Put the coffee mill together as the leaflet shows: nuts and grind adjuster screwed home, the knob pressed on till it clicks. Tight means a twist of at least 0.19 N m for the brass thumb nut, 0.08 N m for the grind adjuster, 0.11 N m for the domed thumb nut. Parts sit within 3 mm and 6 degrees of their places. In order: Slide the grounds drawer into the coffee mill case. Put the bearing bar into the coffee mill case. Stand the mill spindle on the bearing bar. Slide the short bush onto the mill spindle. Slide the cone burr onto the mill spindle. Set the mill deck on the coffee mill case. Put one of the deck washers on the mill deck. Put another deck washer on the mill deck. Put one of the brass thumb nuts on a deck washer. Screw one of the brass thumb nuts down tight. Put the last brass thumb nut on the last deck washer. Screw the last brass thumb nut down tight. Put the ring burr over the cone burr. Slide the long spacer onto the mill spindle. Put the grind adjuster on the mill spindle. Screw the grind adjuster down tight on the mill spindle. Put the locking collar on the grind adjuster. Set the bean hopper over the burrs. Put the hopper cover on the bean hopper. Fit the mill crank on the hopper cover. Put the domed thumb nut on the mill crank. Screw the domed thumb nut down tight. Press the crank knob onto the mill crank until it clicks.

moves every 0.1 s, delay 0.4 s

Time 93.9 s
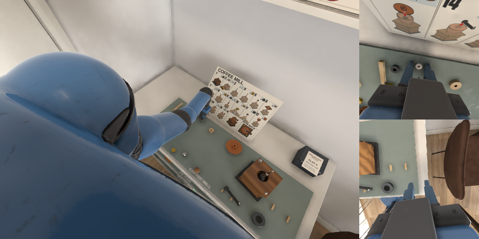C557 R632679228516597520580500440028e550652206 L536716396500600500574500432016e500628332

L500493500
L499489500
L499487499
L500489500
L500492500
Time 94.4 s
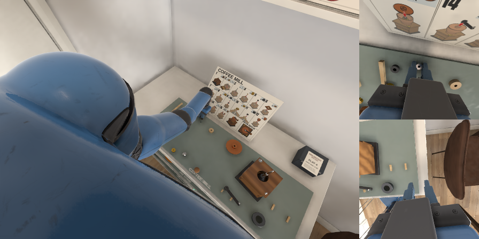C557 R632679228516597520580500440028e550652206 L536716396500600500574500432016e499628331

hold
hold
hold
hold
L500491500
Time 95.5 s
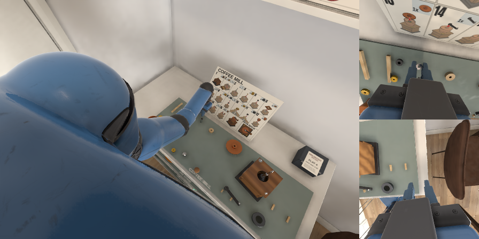C557 R632679228516597520580500440028e550652206 L537705396500600500573500432016e497633326

L528479444500516500500
L529479442499517500500
L529479443499517500500
L529479443500516499500
L530478443502516497500
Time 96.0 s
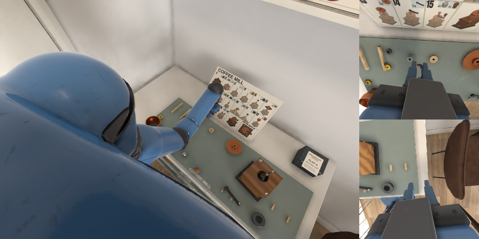C557 R632679228516597520580500440028e550652206 L545692379500600501561501421016e497639315

L530478443503516495500
L530478443502517495500
L531477443502517494500
L531478442503516493500
L531478442502516493500
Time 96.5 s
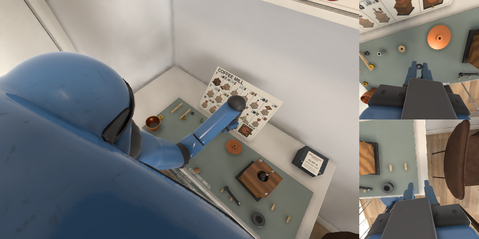C557 R632679228516597520580500440028e550652206 L563679344503600503531502405016e499645297

L531477443502517493500
L531477443501517493500
L530479443501516495500
L527484449500514497500
L523494456500513500500
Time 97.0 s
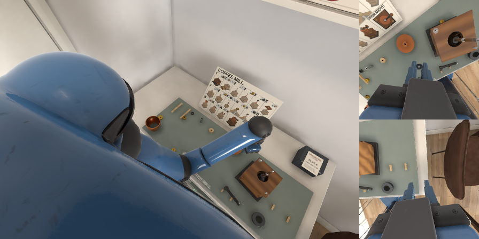C557 R632679228516597520580500440028e550652206 L578667316515599506504505400016e502645289

L517514464499510505500
L512532471499508509500
L509542476500507509500
L508544480500506507500
L505534486500504509500
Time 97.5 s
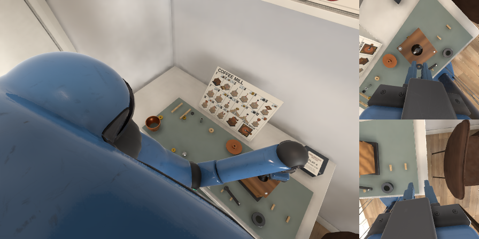C557 R632679228516597520580500440028e550652206 L594658287523597502476508403016e511641281

L501521493500502511500
L499510498500501507500
L499503499
hold
hold
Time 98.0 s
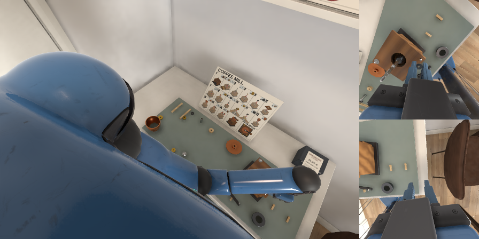C557 R632679228516597520580500440028e550652206 L599679274503600500463501407016e519636277

hold
hold
L500504500
L500508501
L499511501
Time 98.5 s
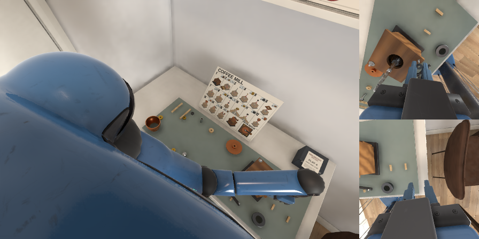C557 R632679228516597520580500440028e550652206 L599681274500600500462500407016e520636276

L499513500
L500513500
L500510500
L500507500
L500505500
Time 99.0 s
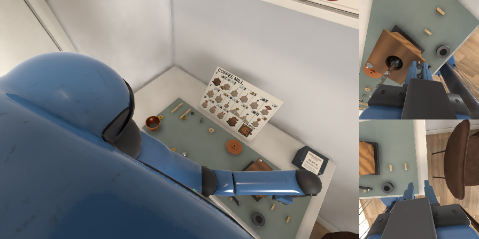C557 R632679228516597520580500440028e550652206 L598685274499600500462500407016e519637277

hold
L500501500
hold
hold
L500500500500500501512
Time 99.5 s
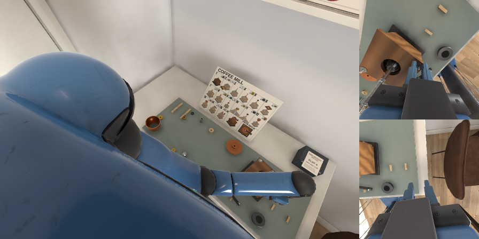C557 R632679228516597520580500440028e550652206 L598690274500600500462500407016e519637277

hold
hold
hold
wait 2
L500499500
L500497500
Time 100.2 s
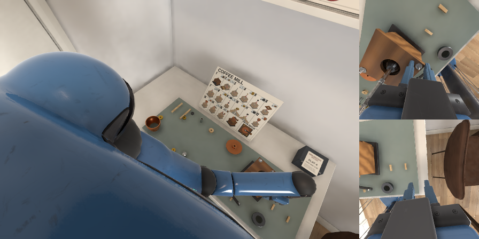C557 R632679228516597520580500440028e550652206 L598690274499600500462500407028e519636277

L500488500500500498500
L500475500500500496500
L501464500499500494500
L502456500499500493500
L502453500500500492500
L503456500500500491500
L502466500500500493500
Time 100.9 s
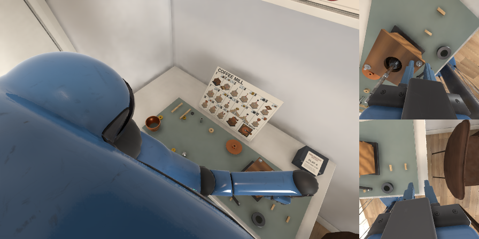C557 R632679228516597520580500440028e550652206 L599682274503600500462501407028e518637277

L501478500500500495500
L501488499
L501495500
hold
L500500500
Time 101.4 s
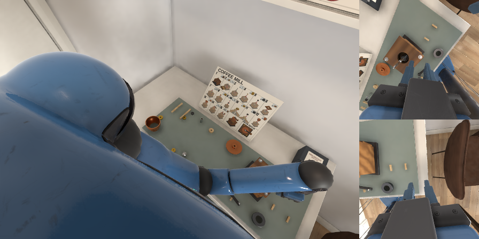C557 R632679228516597520580500440028e550652206 L600659274518598499463506407028e518638277

hold
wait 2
L499500500
hold
hold
B499500498
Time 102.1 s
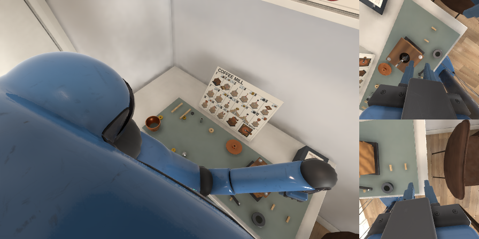C557 R632679228516597520580500440028e550652206 L600657274519598499463507407028e518637277

B492502489
B480505473
L498498497500500499500 B468509457
B461511448
L495497495 B460511448
B467509456
B479506471
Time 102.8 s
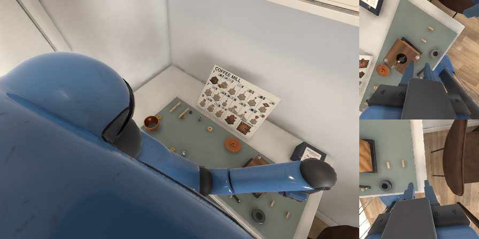C557 R631679227515597520580500440028e545651202 L599658273519598499463506407028e515637273

hold
hold
hold
hold
hold
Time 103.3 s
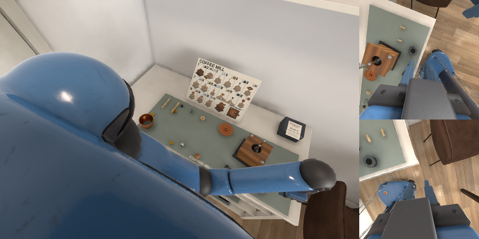C557 R633678229516596521580500440028e552652209 L601657275520598500463508407028e520638279

hold
hold
hold
hold
hold
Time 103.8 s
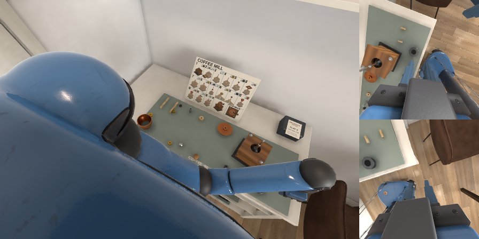C557 R632679228516597520580500440028e549652206 L600658274520598499463507407028e517638276

L494503505500497500511
L486507512500493500500
L476514523500488501500
L468520534500483502500
L462524540500480503500
